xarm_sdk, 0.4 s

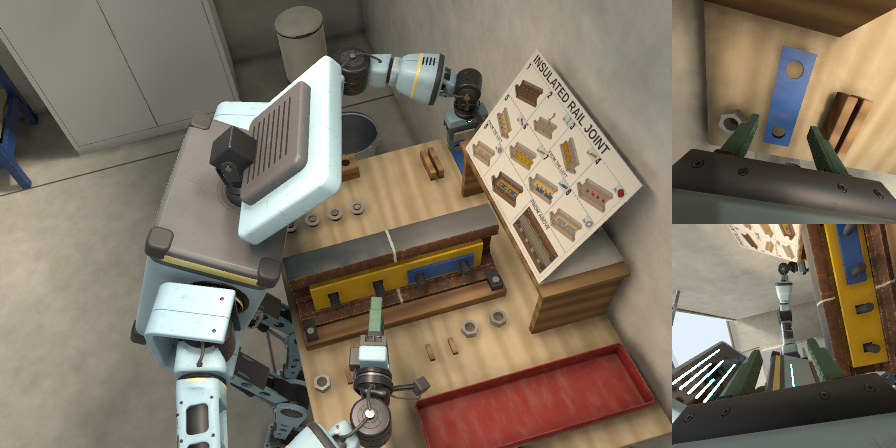R 377 -178 320, -2 100 -1, 0 -1 -100, 63. L 562 519 62, 0 -1 -100, -94 -33 1, 68. Base. Camera 473 -707 1316, -16 59 -79, 99 11 -12
right.set_servo_cartesian([376.5, -178.3, 320.4, -90.6, 0.1, 1.0])
right.set_gripper_position(484)
left.set_servo_cartesian([562.0, 519.4, 62.0, 179.6, -0.3, -70.7])
left.set_gripper_position(523)
base.move(0.0, 0.0, 0.0)

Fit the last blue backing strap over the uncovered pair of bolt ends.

right.set_servo_cartesian([376.8, -178.3, 320.5, -90.6, 0.2, 1.0])
left.set_servo_cartesian([564.7, 518.7, 13.0, 179.6, -0.3, -71.2])
base.move(0.1, 0.0, 0.0)
